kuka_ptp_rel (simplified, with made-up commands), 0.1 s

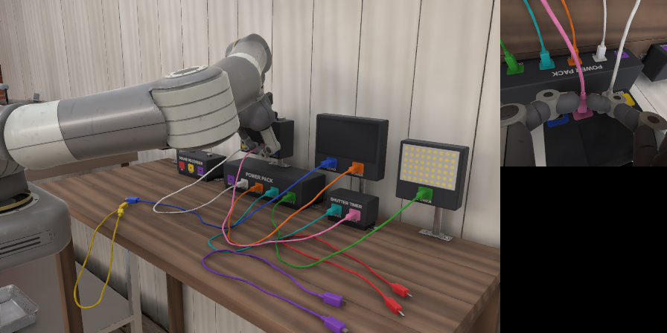R joints 67 81 101 104 -103 82 -71, 678 -39 150, 40 29 -87, -1 95 31, 6, tips 0 -17 157, 30 126 155, 0 13 160, -30 126 156. Torso joints 718. Base. Camera -116 -783 392, 70 67 -25, 69 -72 0

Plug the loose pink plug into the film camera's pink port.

PTP_REL {A1 -0.48, A2 -0.03, A3 -0.25, A4 -0.70, A5 0.05, A6 -0.13, A7 -0.23}
GRIP(0.0)
